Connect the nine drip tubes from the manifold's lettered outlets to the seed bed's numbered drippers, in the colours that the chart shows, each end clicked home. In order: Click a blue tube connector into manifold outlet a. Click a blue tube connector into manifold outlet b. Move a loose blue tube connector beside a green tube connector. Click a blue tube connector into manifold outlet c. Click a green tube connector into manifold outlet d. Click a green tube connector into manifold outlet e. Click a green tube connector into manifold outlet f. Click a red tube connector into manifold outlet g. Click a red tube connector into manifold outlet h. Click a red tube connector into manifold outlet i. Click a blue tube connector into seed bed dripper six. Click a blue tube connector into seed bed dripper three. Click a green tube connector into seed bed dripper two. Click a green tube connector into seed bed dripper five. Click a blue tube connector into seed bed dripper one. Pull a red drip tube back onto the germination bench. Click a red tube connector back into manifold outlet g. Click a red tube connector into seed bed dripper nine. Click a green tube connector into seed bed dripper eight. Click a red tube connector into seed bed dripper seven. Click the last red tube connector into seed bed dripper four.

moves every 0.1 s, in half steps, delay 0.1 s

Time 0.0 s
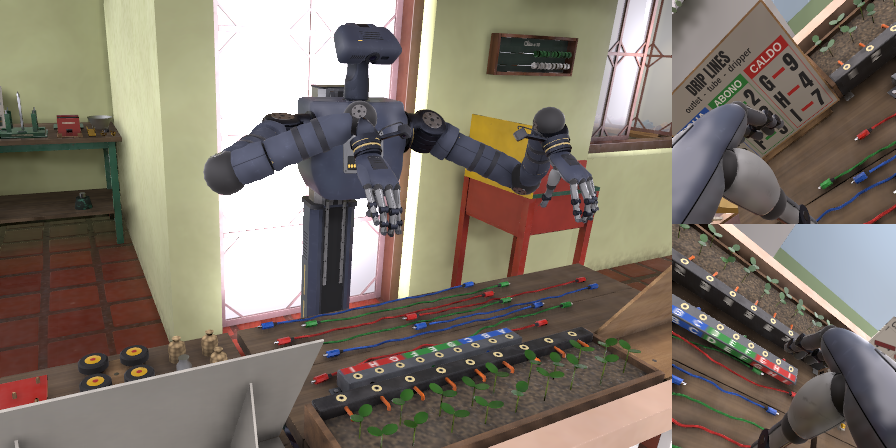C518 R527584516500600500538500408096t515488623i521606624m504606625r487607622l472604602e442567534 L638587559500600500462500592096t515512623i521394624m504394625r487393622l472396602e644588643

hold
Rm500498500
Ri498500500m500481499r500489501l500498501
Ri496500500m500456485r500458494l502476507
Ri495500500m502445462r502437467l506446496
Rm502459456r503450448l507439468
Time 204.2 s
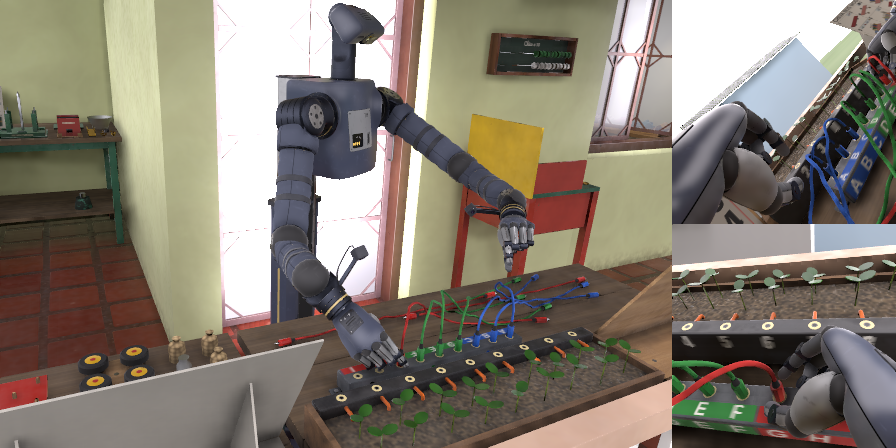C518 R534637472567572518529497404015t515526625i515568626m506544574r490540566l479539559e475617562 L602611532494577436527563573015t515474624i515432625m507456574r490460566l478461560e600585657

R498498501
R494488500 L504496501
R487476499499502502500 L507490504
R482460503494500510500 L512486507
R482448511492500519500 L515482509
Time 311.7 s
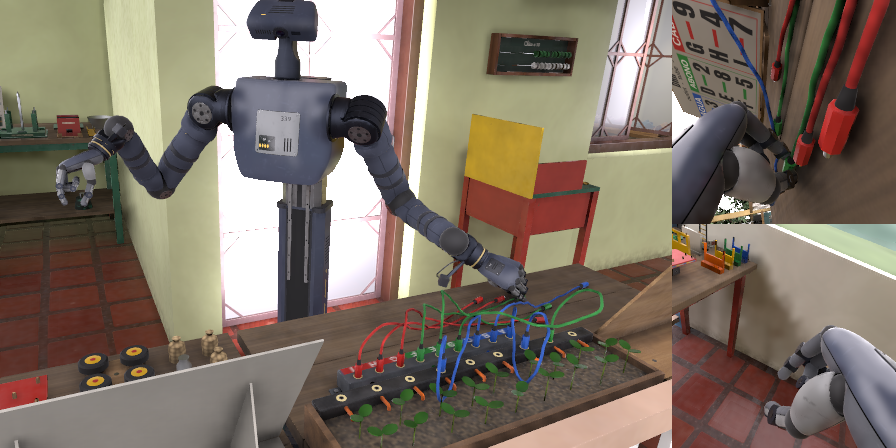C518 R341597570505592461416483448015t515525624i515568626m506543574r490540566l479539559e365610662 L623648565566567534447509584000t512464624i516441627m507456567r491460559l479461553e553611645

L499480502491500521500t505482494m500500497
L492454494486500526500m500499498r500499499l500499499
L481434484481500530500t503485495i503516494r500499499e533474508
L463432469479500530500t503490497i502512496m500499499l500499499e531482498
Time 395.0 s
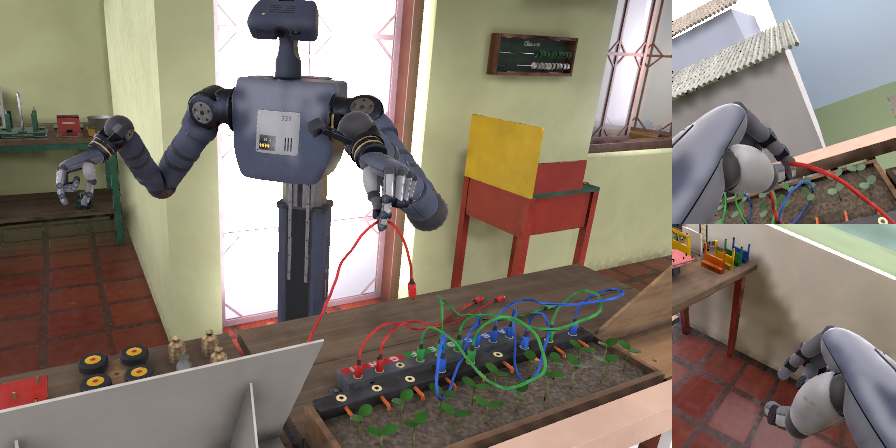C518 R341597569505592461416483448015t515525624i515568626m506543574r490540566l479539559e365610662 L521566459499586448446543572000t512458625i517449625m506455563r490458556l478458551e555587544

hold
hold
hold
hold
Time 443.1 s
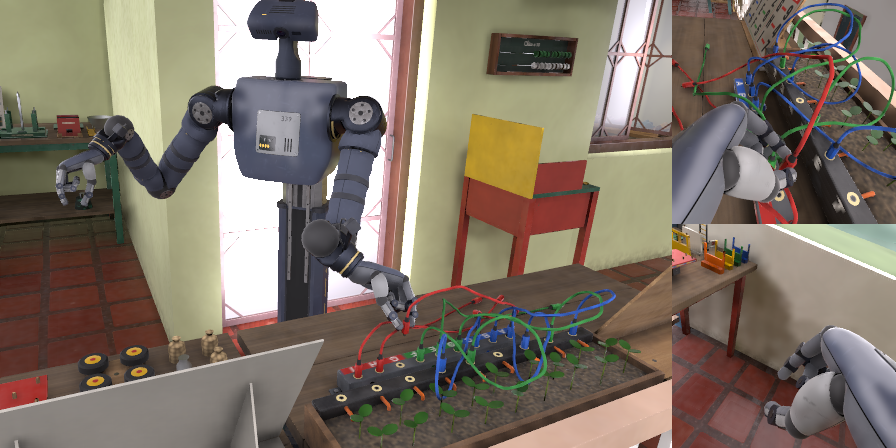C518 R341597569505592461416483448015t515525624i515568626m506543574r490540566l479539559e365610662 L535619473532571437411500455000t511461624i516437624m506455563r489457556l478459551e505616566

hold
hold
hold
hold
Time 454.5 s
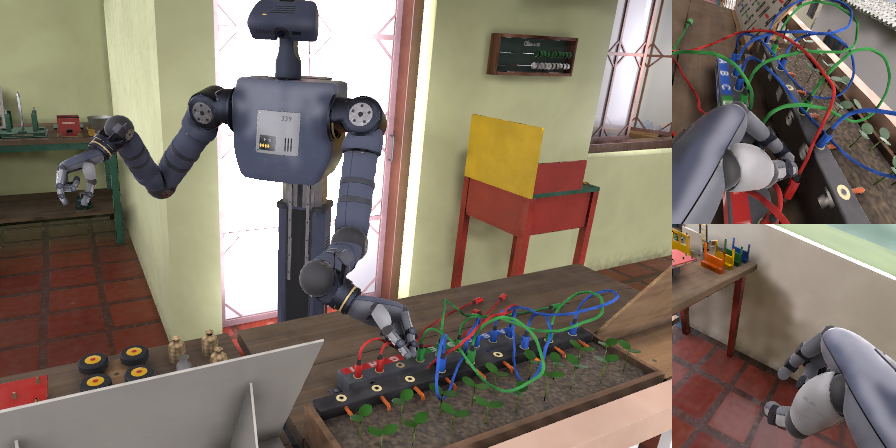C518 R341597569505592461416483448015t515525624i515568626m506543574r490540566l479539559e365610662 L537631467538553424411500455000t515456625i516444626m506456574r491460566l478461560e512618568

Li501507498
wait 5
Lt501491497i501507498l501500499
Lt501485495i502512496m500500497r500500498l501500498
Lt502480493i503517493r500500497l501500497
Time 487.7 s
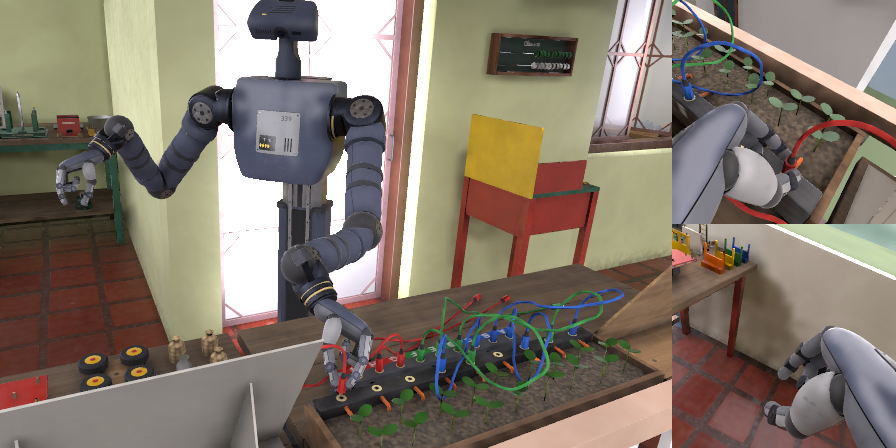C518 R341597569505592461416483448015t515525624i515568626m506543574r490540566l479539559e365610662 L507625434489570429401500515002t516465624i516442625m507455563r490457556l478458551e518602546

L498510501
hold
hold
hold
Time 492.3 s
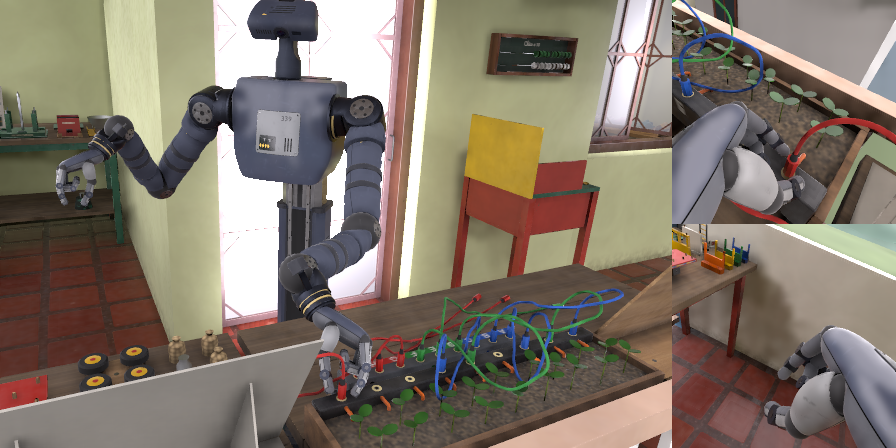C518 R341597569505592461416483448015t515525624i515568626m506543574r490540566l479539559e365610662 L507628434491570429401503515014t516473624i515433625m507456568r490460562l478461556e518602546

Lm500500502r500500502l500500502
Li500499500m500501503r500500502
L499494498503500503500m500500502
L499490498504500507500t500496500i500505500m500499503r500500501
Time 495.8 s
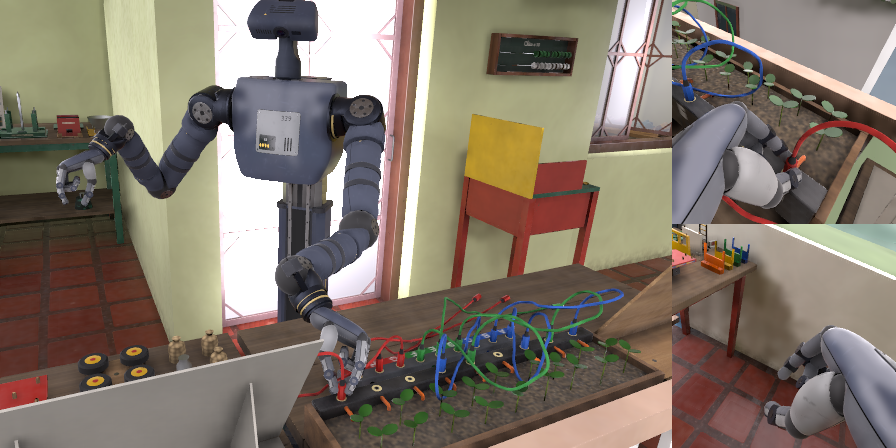C518 R341597570505592461416483448015t515525624i515568626m506543574r490540566l479539559e365610662 L507628434496569428402509515001t518465624i517443625m507455563r490457556l478458551e516601546

L502530499504500499500
Lt501471487
hold
L502526499504500501500
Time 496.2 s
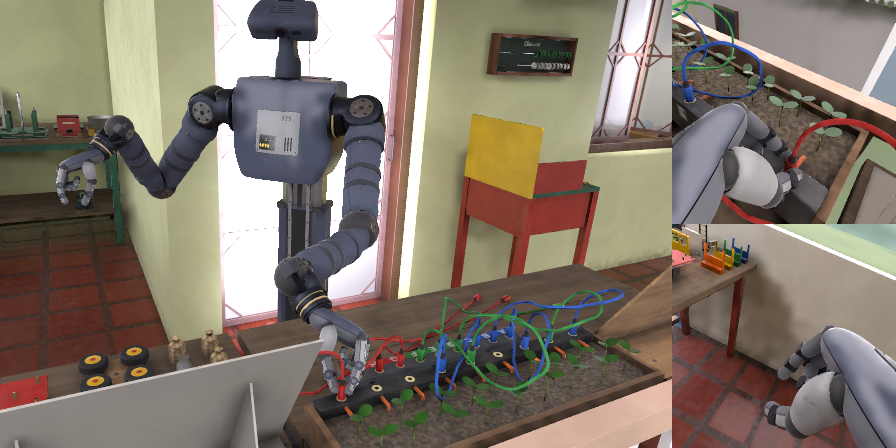C518 R341597570505592461416483448015t515525624i515568626m506543574r490540566l479539559e365610662 L507628434496569428402510515001t518465624i517443625m507455563r490457556l478458551e516601546

L502516499506500507500
L503508497507500511500t500480493i503521491
L503504497504500509500t500495499i501505499
L501500498t500501500i499499500
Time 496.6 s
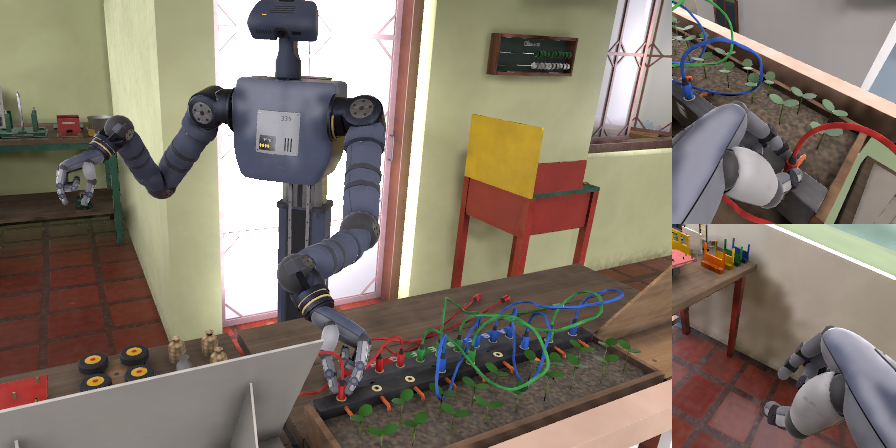C518 R341597570505592461416483448015t515525624i515568626m506543574r490540566l479539559e365610662 L507628434493570429401505515002t518465624i520443626m507455563r490457556l478458551e517602546

Lt500502500i497498500
L501502498501500502500t500503499i498497499
Lt501503499i499495499m500500501r500500501
Lt499507500i499491499m500499503r500501502l500501501
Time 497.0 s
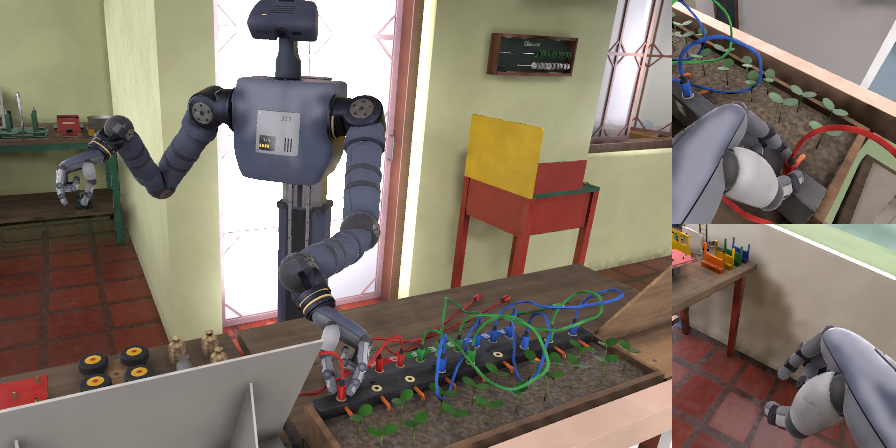C518 R341597569505592461416483448015t515525624i515568626m506543574r490540566l479539559e365610662 L507628434491570430401503515006t518469624i516440625m507455563r490457556l478458551e517602546

Lt498505501i499493500m500501506r500502506l500502505
Lm500502508r500501504l500501504
Lt498501500m500503505r500503504l501501506
Lt499500500m500501505r500502504
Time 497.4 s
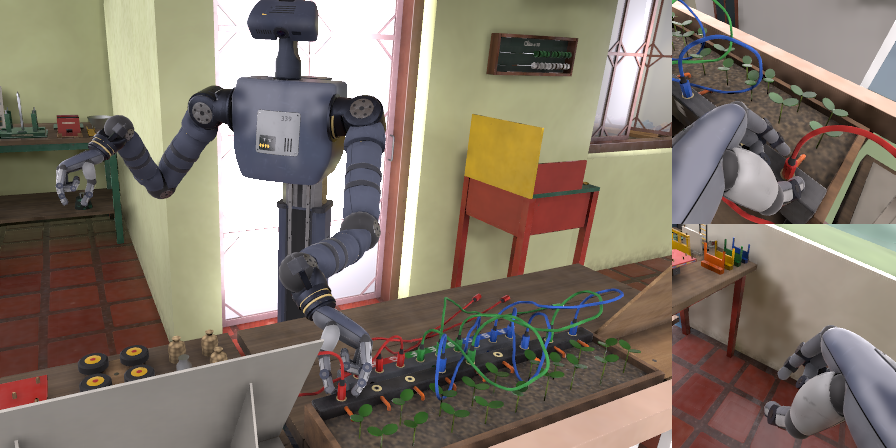C518 R341597569505592461416483448015t515525624i515568626m506543574r490540566l479539559e365610662 L507628434491570430401503515015t516474624i515432625m507456570r490459561l478460555e517602546

Lt499500500m500500502l501501504
Lm500500502l500500502
Lm500499502r500499501
Lr500499501
L501496502r500499501e508498498
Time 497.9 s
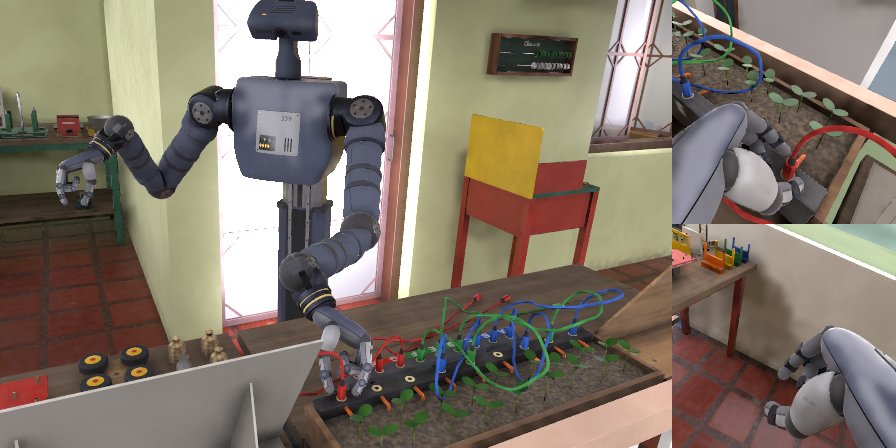C518 R341597569505592461416483448015t515525624i515568626m506543574r490540566l479539559e365610662 L507628434491570430401503515015t515474624i515432625m507457574r490460565l478461559e517602546

L501482510
L505466519501500498500r500500501
L511450532507504494500
L520438544510508491500
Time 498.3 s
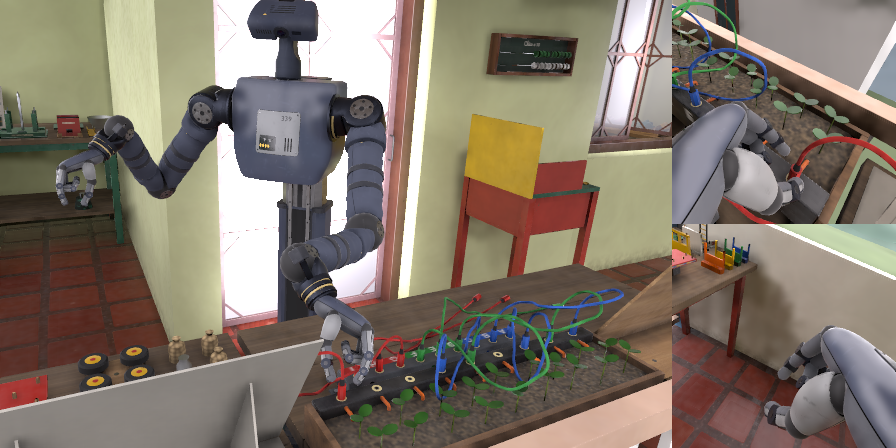C518 R341597569505592461416483448015t515525624i515568626m506543574r490540566l479539559e365610662 L508623437492571430401504516015t515474624i515432625m507456574r490460566l478461559e519602547

L533430555513510486500
L544432563516512483500e559506513
L552436565518512483500
L559444567518512483500
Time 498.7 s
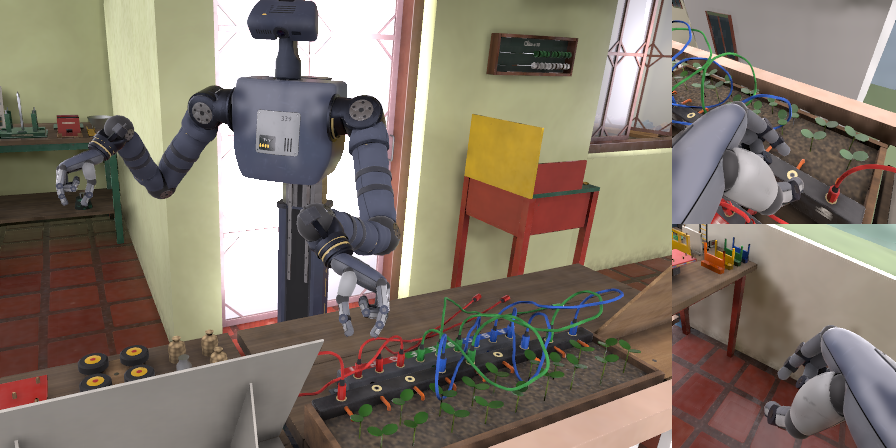C518 R341597569505592461416483448015t515525624i515568626m506543574r490540566l479539559e365610662 L516608450495579439404513525015t515474624i515432625m507456575r490460566l478461559e530605550

L564452568518514483500
L568460569516514481500
L572466570516512481500e582488528
L574470569518512483500
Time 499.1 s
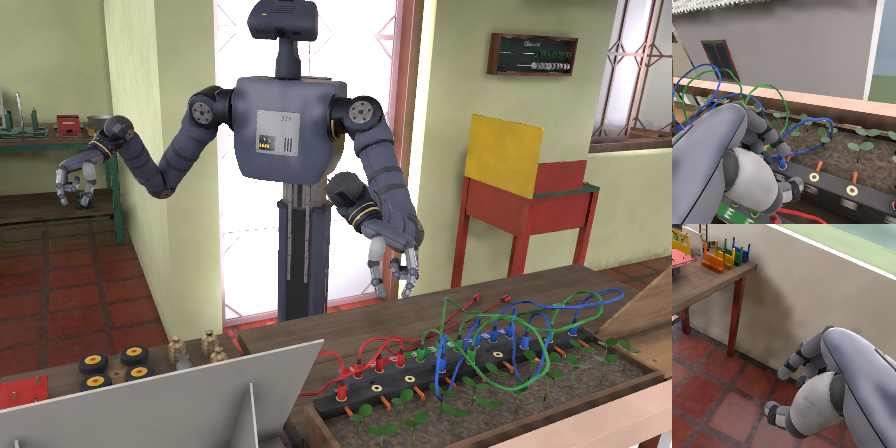C518 R341597569505592461416483448015t515525624i515568626m506543574r490540566l479539559e365610662 L530598466500586449409522536015t515474624i515432625m507456575r490460566l478461559e545605555

L578476568518512483500
L578482568518512483500
L580486568518512483500
L580488566518514483500e582472561
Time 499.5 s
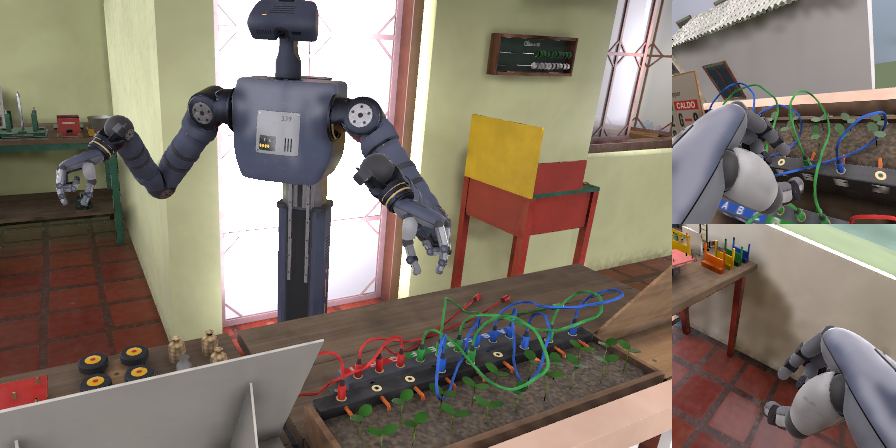C518 R341597569505592461416483448015t515525624i515568626m506543574r490540566l479539559e365610662 L547594481508591460416528547015t515474624i515432625m507456575r490460566l478461559e562602564

L581492565518512483500e581468570
L581496565516512481500
L579500564516512481500
L579502564518512483500
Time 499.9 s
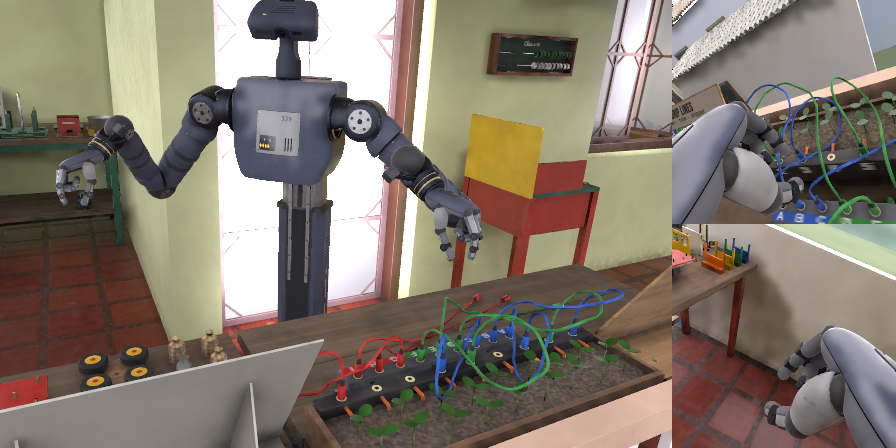C518 R341597569505592461416483448015t515525624i515568626m506543574r490540566l479539559e365610662 L566592496517594470426532559015t515474624i515432625m507456575r490460566l478461559e579596580

L581506563518512483500
L583510563516512483500
L583514563516512481500
L582516561518512481500
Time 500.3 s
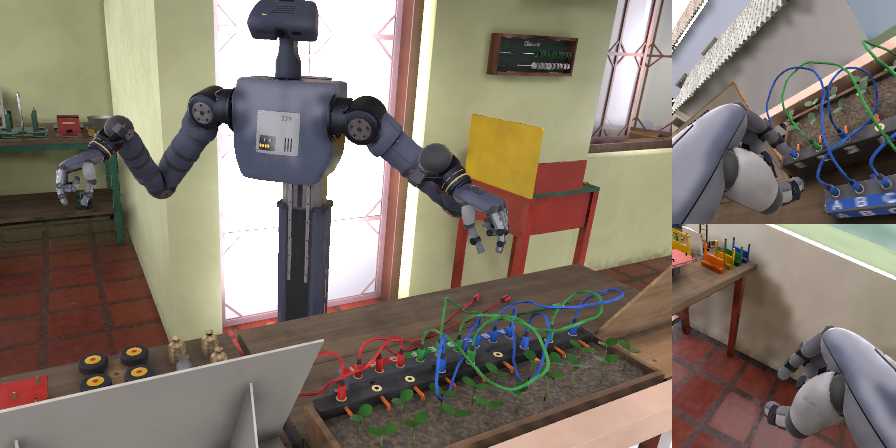C518 R341597569505592461416483448015t515525624i515568626m506543574r490540566l479539559e365610662 L584594510526594480437532570015t515474624i515432625m507456575r490460566l478461559e585595599

L582520561518512481500
L580524560516512483500e493496589
L580528560516512483500e490490586
L582532559516512481500e486490580
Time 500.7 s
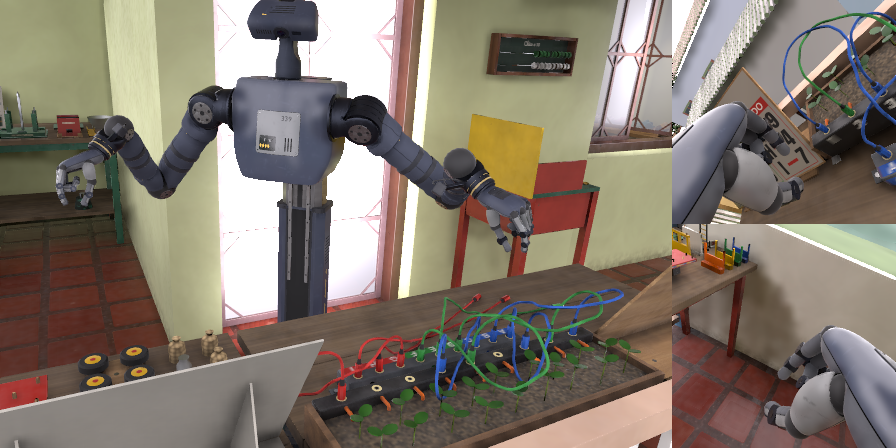C518 R341597569505592461416483448015t515525624i515568626m506543574r490540566l479539559e365610662 L603599524538592489448530580015t515474624i515432625m507456575r490460566l478461559e584595619

L579536558516512481500e485486576
L577540556516512483500
L576546554516512481500e479490559
L574552553516512481500e469508546
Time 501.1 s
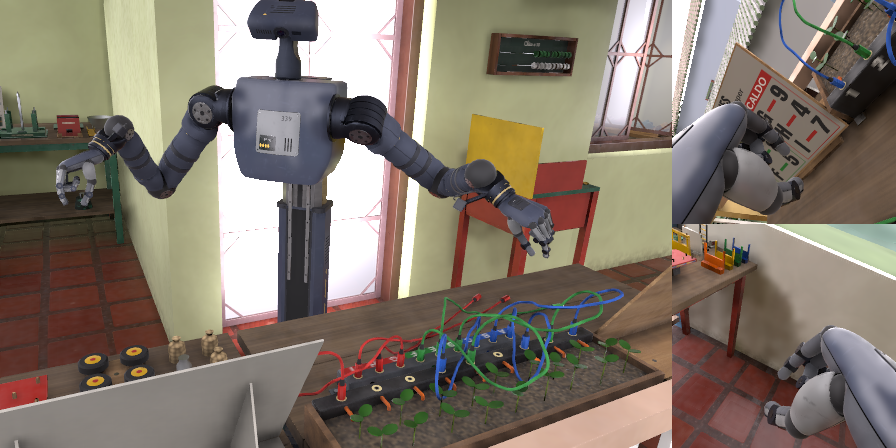C518 R341597569505592461416483448015t515525624i515568626m506543574r490540566l479539559e365610662 L621607537549587497460526588015t515474624i515432625m507456575r490460566l478461559e581592636

L569560550516512483500e468514535
L564568547516512483500e469518525
L558578540516514481500e475514521
L548582533516514481500
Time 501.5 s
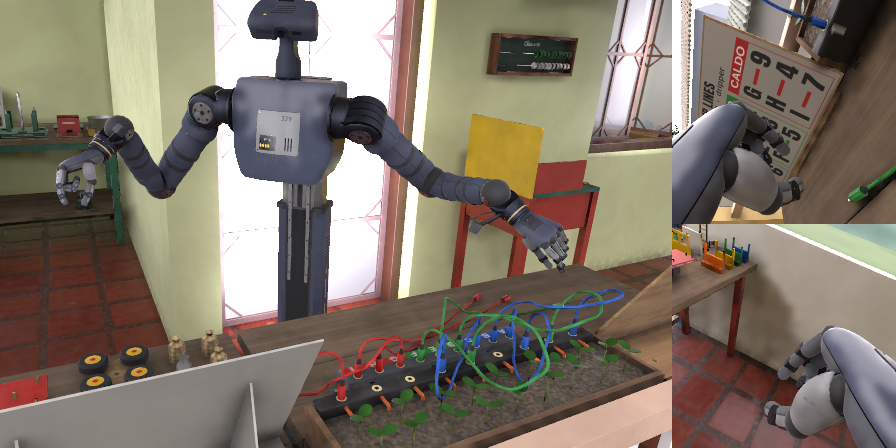C518 R341597570505592461416483448015t515525624i515568626m506543574r490540566l479539559e365610662 L636621548560580502472519594015t515474624i515432625m507456575r490460566l478461559e575594644

L531576523516512483500
L516564512514512484500
L506548507513510486500
L501532502510508489500
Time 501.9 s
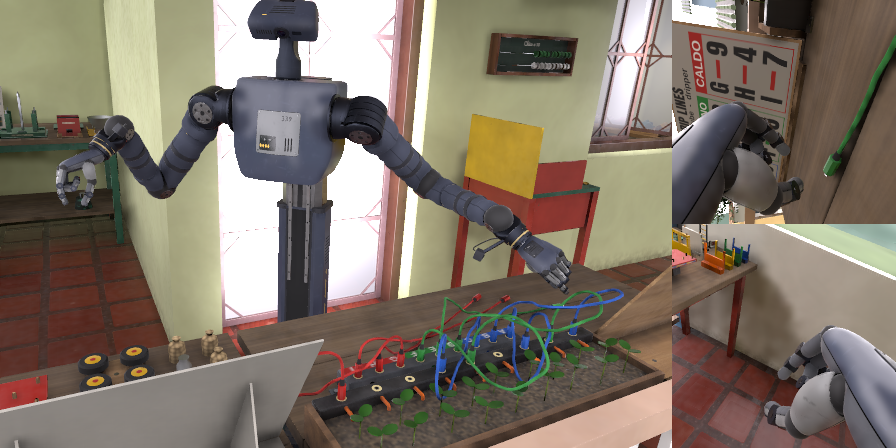C518 R341597569505592461416483448015t515525624i515568626m506543574r490540566l479539559e365610662 L643636553570571505483510598015t515474624i515432625m507456575r490460566l478461559e572596646

L500516500505504495500
hold
hold
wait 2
L498502499500490500500
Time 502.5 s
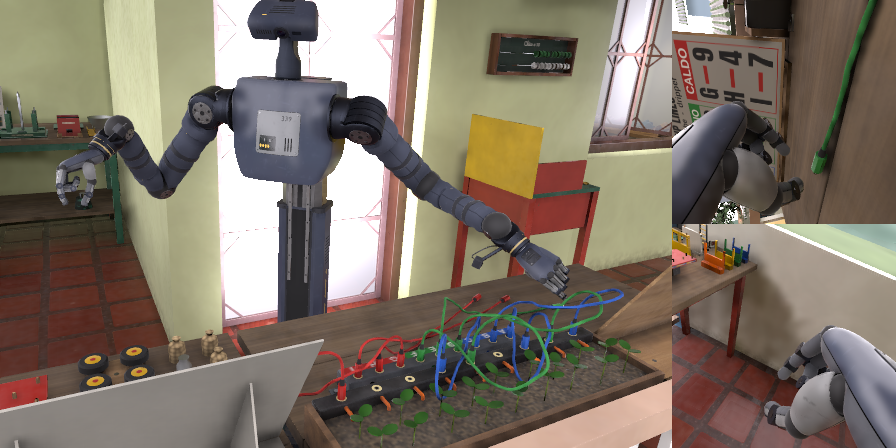C518 R341597569505592461416483448015t515525624i515568626m506543574r490540566l479539559e365610662 L643639553573568505486507599015t515474624i515432625m507456575r490460566l478461559e571597645

L498508499500482500500
L495510497500480500500
L496510499500480500500
L498516499500488500500
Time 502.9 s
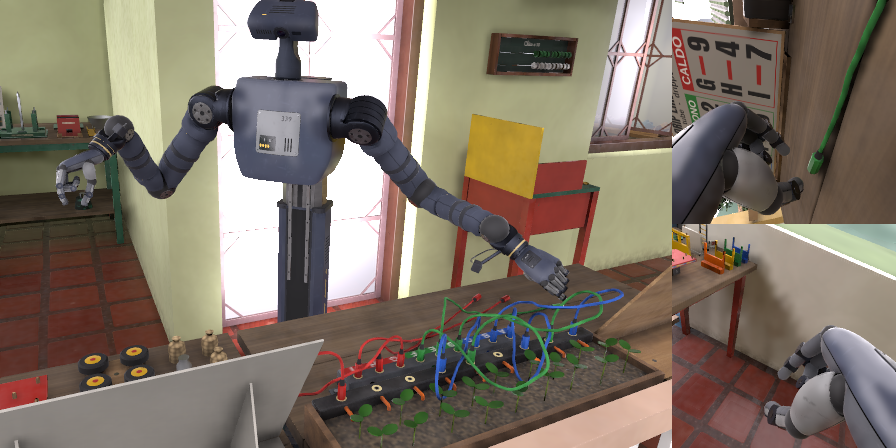C518 R341597569505592461416483448015t515525624i515568626m506543574r490540566l479539559e365610662 L643640553572568513476507597015t515474624i515432625m507456575r490460566l478461559e567603641

L500524500
L500528500
L501528502
L500524500
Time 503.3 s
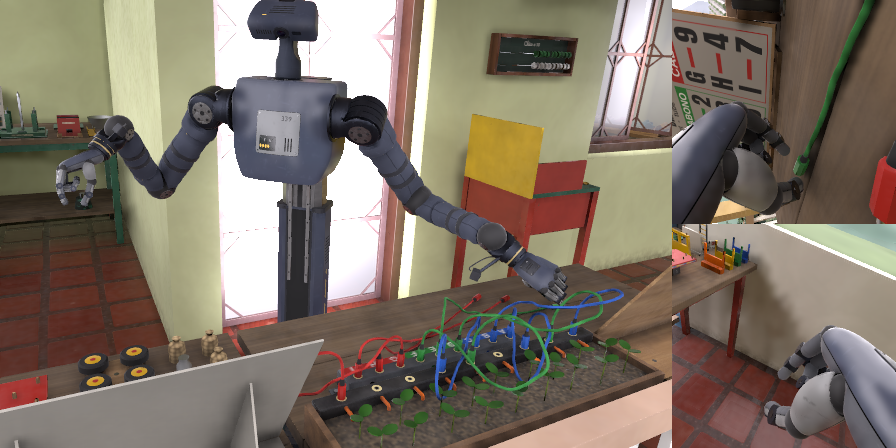C518 R341597570505592461416483448015t515525624i515568626m506543574r490540566l479539559e365610662 L642645553571569517470507595015t515474624i515432625m507456575r490460566l478461559e564607638

L500520500
L500514500
L502512501t505500501
Lt505496501i500504500
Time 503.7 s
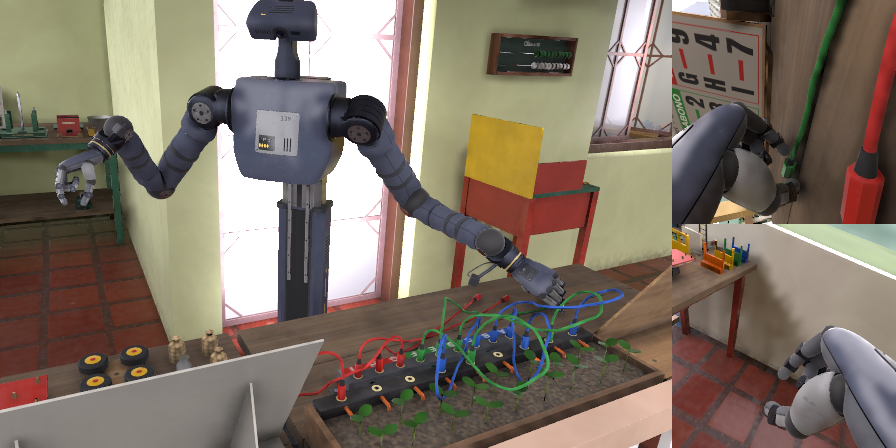C518 R341597570505592461416483448015t515525624i515568626m506543574r490540566l479539559e365610662 L642648553571568517471508595015t511474624i515432625m507456575r490460566l478461559e563609637

hold
Lt505494500i500505500
Lt505493500i501506500
Lt505492500
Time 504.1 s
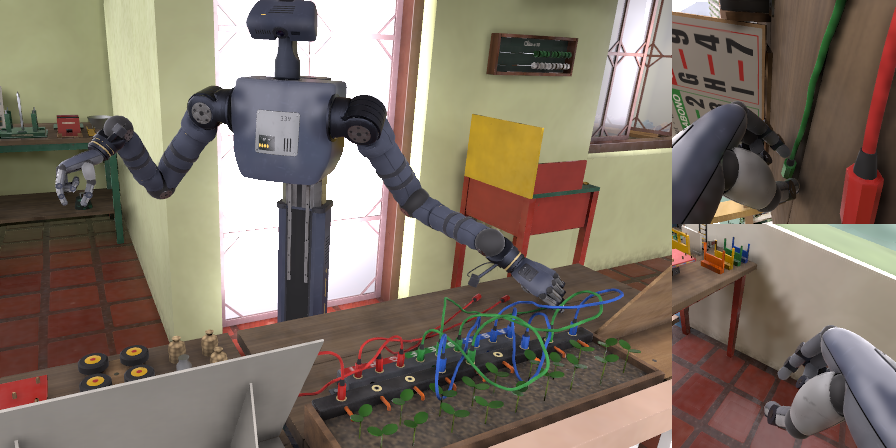C518 R341597570505592461416483448015t515525624i515568626m506543574r490540566l479539559e365610662 L642648553571568517471508595012t510472625i515434626m507456575r490460566l478461559e563609637

Li501507500
L503512503501498502500t504493500i501508500
Lt504493499i501509499
Lt504493500i502510499
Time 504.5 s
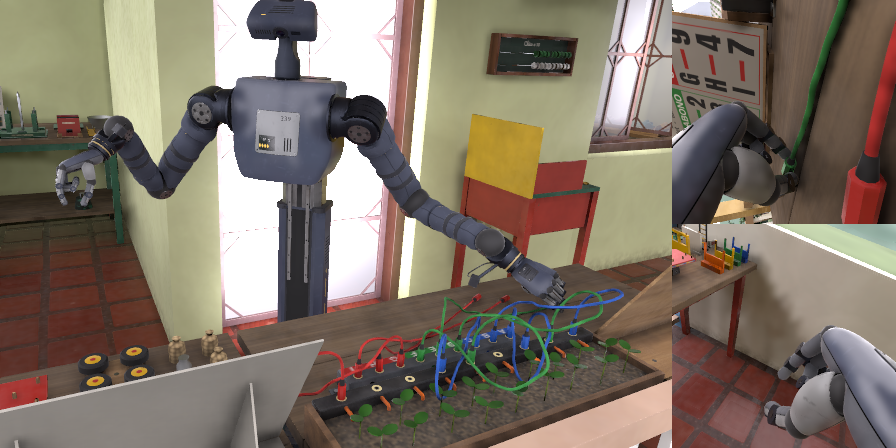C518 R341597570505592461416483448015t515525624i515568626m506543574r490540566l479539559e365610662 L642648552572568516470508595004t511466625i515438627m507456575r490460566l478461559e563609637

Lt503498500i501510499
Lt504494498i502511497m499500499r500500499
Lt504490496i503515494m500500497r500500497l501500498
Lt504486495i503519493
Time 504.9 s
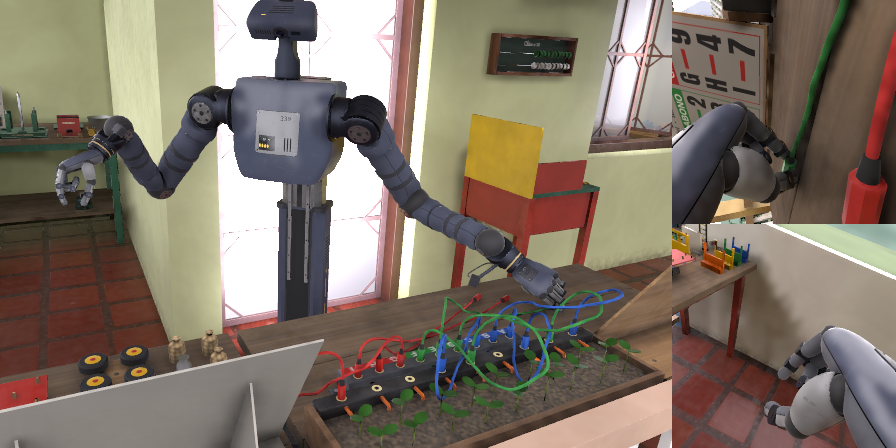C518 R341597570505592461416483448015t515525624i515568626m506543574r490540566l479539559e365610662 L642648552572568516470509595001t512464625i515439627m506456574r490460566l478461559e563609637

Lm500500497r500500497l501500497
L502512506m500500497r500500497
Lm500500497r500500497l501500498
Lm500500497r500500497l500500498
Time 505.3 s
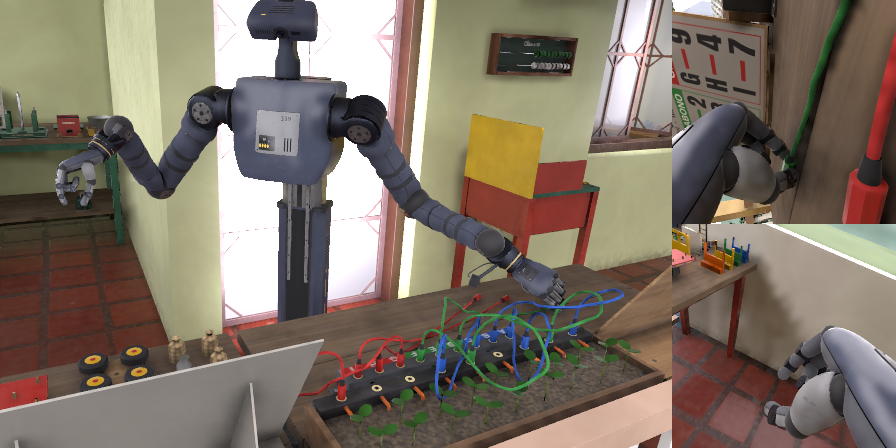C518 R341597570505592461416483448015t515525624i515568626m506543574r490540566l479539559e365610662 L642648552572568516470509595000t512463624i515439627m506456570r490460561l479461556e563609637

hold
Lm500500497r500499497l500500498
L502504506502498506500t503487496i503520493m500500497l500499498
L502490506497498513500m500500497r500499498l500499498
L492468500492498519500m500500497l500499498
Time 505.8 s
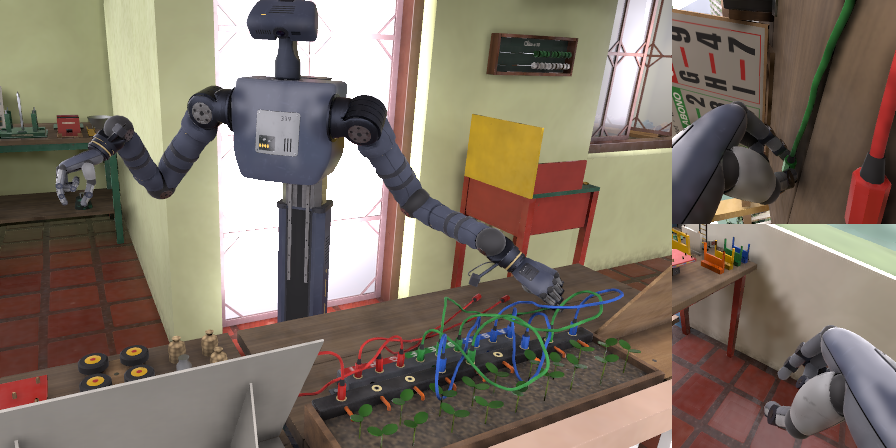C518 R341597569505592461416483448015t515525624i515568626m506543574r490540566l479539559e365610662 L642647553570570516469508595000t513463624i515440627m507456566r490460558l479460553e563609637

L477444490490498523500t503487496i503516494r500499499
L454438481490496525500t502491497i502511496m500499498l500499499
L435442474488496526500t502492498i502510497r499498499
L425452468488496526500t502488497i502511497
